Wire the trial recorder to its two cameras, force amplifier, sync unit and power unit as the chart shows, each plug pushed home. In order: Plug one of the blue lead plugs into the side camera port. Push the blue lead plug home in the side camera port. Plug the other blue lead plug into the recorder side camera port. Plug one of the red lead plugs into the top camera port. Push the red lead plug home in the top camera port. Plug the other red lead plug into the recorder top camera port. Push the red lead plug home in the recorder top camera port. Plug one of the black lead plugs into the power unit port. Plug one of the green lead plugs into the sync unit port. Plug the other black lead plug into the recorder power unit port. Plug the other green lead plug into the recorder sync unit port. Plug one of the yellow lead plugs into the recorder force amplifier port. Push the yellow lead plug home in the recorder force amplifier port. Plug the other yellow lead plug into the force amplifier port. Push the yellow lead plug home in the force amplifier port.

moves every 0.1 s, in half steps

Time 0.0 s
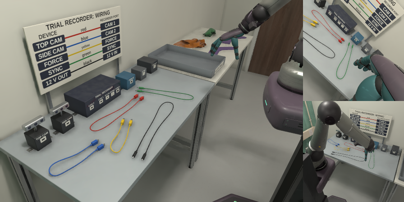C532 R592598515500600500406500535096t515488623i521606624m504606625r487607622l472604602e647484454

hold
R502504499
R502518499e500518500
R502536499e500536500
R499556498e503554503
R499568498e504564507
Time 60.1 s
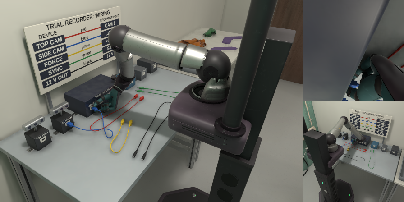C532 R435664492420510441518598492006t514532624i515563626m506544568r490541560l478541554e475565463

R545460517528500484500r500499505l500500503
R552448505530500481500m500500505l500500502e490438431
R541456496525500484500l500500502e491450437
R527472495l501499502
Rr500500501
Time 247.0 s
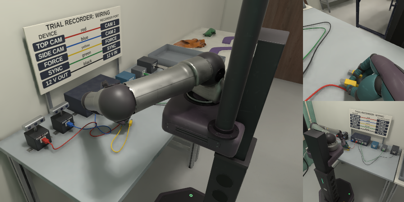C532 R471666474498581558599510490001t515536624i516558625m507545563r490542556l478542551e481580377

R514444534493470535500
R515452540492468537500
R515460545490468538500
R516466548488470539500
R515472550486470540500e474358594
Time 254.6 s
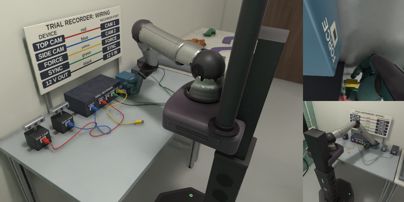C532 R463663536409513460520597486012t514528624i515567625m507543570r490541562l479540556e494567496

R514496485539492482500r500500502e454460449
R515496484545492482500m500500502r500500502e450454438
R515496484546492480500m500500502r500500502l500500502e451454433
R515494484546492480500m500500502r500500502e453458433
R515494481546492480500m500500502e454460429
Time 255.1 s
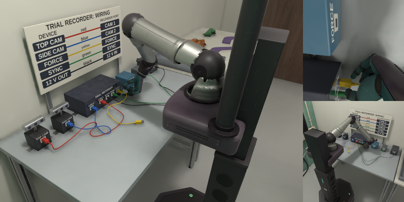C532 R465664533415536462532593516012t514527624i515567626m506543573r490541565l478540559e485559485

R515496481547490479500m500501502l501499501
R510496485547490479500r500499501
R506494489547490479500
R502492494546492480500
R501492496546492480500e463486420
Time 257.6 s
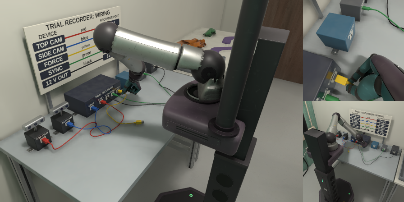C532 R467663531439579500549537579000t515537625i516552626m506544573r490540566l479539559e466558442

R487494507t503532486i506469484m500500497
R483494509t504531486m500500497r500500497l501500497
R480494510m500500497r500500497l501500497
R477494510m500500497
R474494510m500500497r500500497l500500498
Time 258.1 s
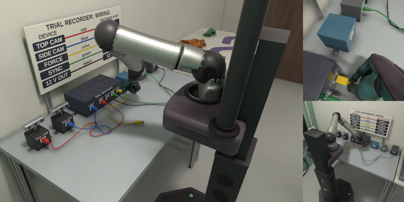C532 R466663532440580500549537579000t514539624i517552626m506544569r490540561l480539555e466557443

R470494512m500500497r500500497l500500498
R469494514
R468494515m500500497r500501498l500501498
hold
hold
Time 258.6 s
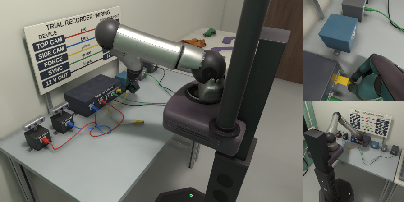C532 R465663532441580500550537578000t512540624i516552626m506544565r490540558l479540552e467556444

Rt506528487m500501498r500501499l500501499
R475494509
hold
Rr499501499l500501499
Rt506526489i506472487
R483494505t505521492i504477490r499501499
R490496503t505518493i504480491r500502499
R496496499t505516495i504482493
R500498500t505514496i503484494
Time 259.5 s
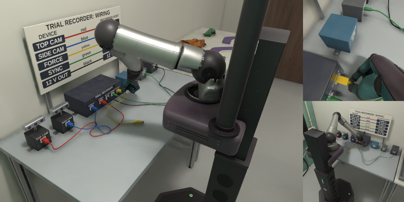C532 R465663532440580500549537579000t512540624i516553626m506545563r490543556l478542551e467557443

R501498498t504512496i503485494
R501498498i503485495
Rt503507497i501491496m500499502r500499502l500499501
R500496500t502498499i499501499m500500506r500498505l501498505
Rt502492500i498508499m500499510r500496507l500499506
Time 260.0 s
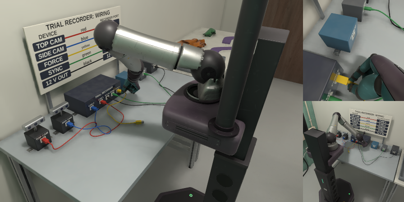C532 R465663532439580500549538579000t513540624i516554626m506544565r490542558l478541552e466557443

Rt502491500i499509499r500498508l501498507
Rt501492501i499509500m500499505
Rt500497501i499506500m500500502
Rt500499500i500503500l500500501
R504498501i500499500r500500501
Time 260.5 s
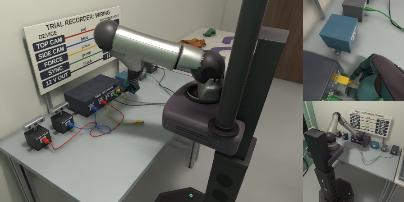C532 R465663532439579500548538579008t515531625i515564625m506544574r490540565l479539559e466557443

R512484501
R519468502
R535454494
R545452487
R541466486
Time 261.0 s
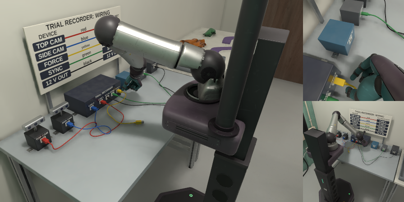C532 R469657532439579500549537579007t515531624i515563625m506544574r490540566l478539560e468552442

hold
hold
hold
R503498500
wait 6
R509488489501510498500t500498500i500502500
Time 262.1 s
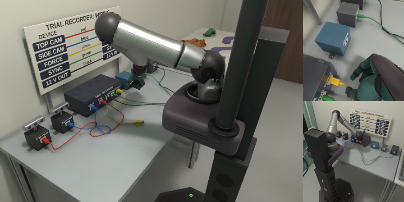C532 R472655530439579500549538579007t515531624i515563625m506544574r490540566l478539560e468551442

R513478477504524498500
R518472458505542497500
R519476446509556495500
R517484440509560492500
R512490439511560493500e581368548
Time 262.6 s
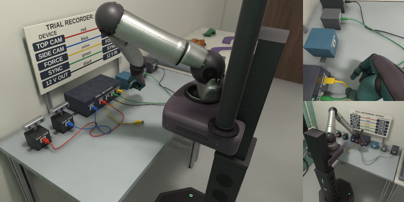C532 R475652524444581518569533565010t515529624i515564625m506544574r490540566l478539560e472539434

R508490441511558493500e593372586
R504488437511564493500e580406583
R504492427510570490500e553446559
R507498417507576488500e523480533
R508504412504578485500e499504517
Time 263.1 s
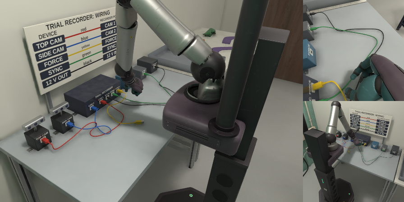C532 R477650512462581545592525531010t515529624i515564625m506544574r490540566l478539560e485522446

R508508412501580486500
R505512412501580486500
R507516414500580484500e484538540
R505516415500580484500e491542567
R506518418497580485500e498548593
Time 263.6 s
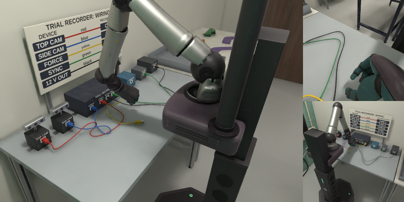C532 R479652496498582558597516481010t515529624i515564625m506544574r490540566l478539560e482527451

R503520421497580485500e504556605
R504522424495580486500e509564611
R502526426494578488500e515570614
R504526430493576489500e521572610
R504528437493570489500e527570602
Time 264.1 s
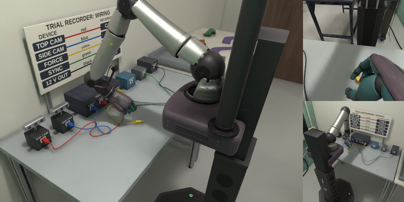C532 R481656481534581547575507434010t515529624i515564625m506544574r490540566l478539560e484538471

R505528445492562491500e527568589
R505530455493552492500e526564577
R504536462494538495500e522562563
R506536469497524498500e517556549
R503528480
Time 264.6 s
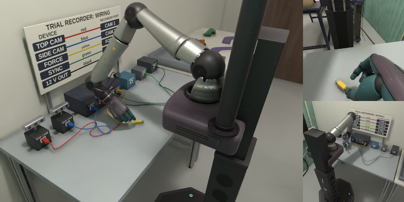C532 R482662471551581529550500413010t515529624i515564625m506544574r490540566l478539560e488550485

hold
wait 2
R503500500
hold
R506500502500504500500
R515502510500516500500e525510530
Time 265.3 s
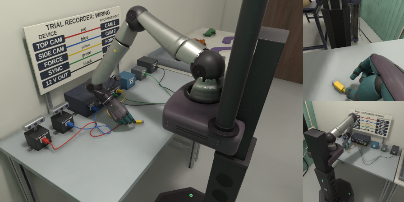C532 R482664469552581528548500412010t515529624i515564625m506544574r490540566l478539560e489553487

R524506518500528500500e548518553
R528510522500536500500e564528568
R527514524500540500500e570534570
R525520520500540500500e571538565
R519524518500536500500e564546558
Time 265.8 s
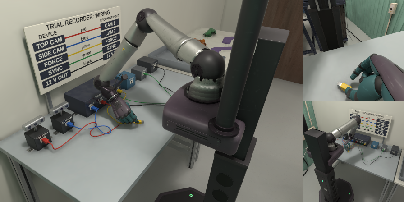C532 R487666473557581516527500404010t515529624i515564625m506544574r490540566l478539560e500557499

R516528512e550546544
R509528507e533538529
Re516526515
R503510500500502500500
hold
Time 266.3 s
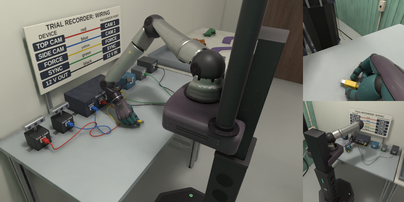C532 R489671474558581510517500402010t515529624i515564625m506544574r490540566l478539560e506564504

Rt500505500i500496500
hold
Ri500496500
Rt500504500i500495500
Rt500504500
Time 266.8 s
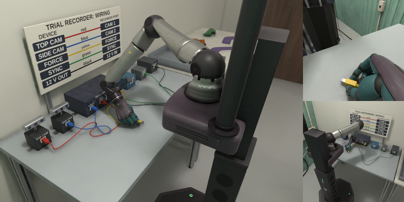C532 R489671474558581510517500401004t515533624i516561625m506544574r490540566l478539560e507564505

Rt500501500i500499500
Rt500507498i501493498m500500499r500500499l500500499
Rt501513495i502486494m500500497r500500497l501500497
Rt502518493i503482492
Ri503483493m500500497r500500497l501501497
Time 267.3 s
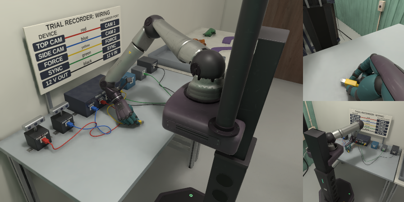C532 R489671474558581510517500401001t515535624i516558625m507544572r490540564l479539557e507564505

Rt502518494i503483494m500500497r500500497l501501497
Rm500500497
Rm500500497r500500497l500500498
Ri503482493m500500497r500500497l500500498
hold
R504494501502498501500m500500497r500501497l500501498
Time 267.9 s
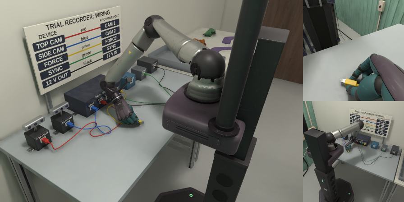C532 R489671474558581510517500401001t515536624i516558625m507544567r490540559l479540553e507564505

R509478505505492504500e515480504
R515462510508484506500e523466506
R519452518514474508500m500501498r499501499l500501499e523448500
R520454523519466512500
R519458528522460514500
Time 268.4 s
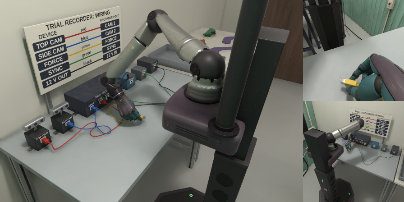C532 R491665477553582521528507404001t515536624i516558625m507545564r490541557l478541551e510557505

R517464531523456516500m500500499r500502499
R514468534522456517500
R514472537522456517500
R513476538520456520500
R514478541520456520500e508432471
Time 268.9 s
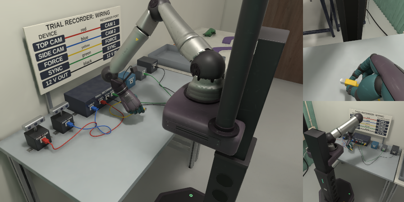C532 R493659485534582546552525418001t515536624i516558625m507545563r490543556l478542551e511544500

R512480543518456522500
R512480543517456524500
R511482544514456524500
R513484545513456525500
R513486548513456525500
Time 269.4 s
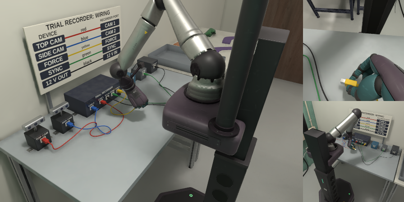C532 R494656494505579561568542440001t515536624i516558625m507545563r490543556l478542551e515532496

R512488550512458527500
R511488551511458529500t503518494
R512490553508458529500
R511490554508456529500
R511492554505456529500
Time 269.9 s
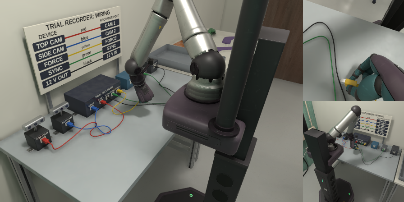C532 R494654504472572563572559464001t515536624i516558625m507545563r490543556l478542551e524523493

R510494556504456531500
R510494556502458530500
R508496557499458530500
R507496559498458529500
R506498561497456530500
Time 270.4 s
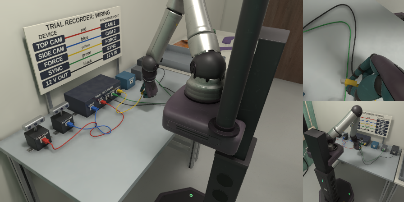C532 R494652515442563552566574485001t515536624i516558625m507545563r490543556l478542551e538519494

R506498561494456531500
R505500562494456531500
R503500564492458529500
R503502564489458530500
R503504568488458529500
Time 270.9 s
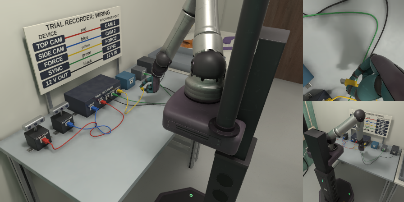C532 R493652527419551529552585498001t515536624i516558625m507545563r490543556l478542551e555523498

R501506567485458529500
R499506570485458529500
R497508569483458528500
R496510570482458526500
R493512571479458524500
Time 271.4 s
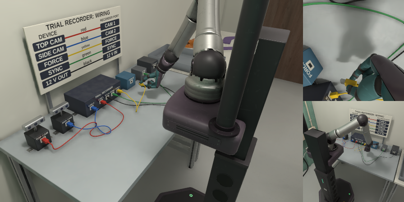C532 R492653540406535499535594501001t515536624i516558625m507545563r490543556l478542551e558532504

R490514571477458523500
R487518571476458521500
R485524572475460519500
R479530572476464517500
R474536569480470512500
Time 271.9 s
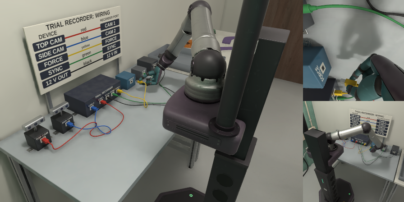C532 R490656552406521471523597494001t515536624i516558625m507545563r490543556l478542551e554553514

R471538556
R474534540
R483522522
hold
hold
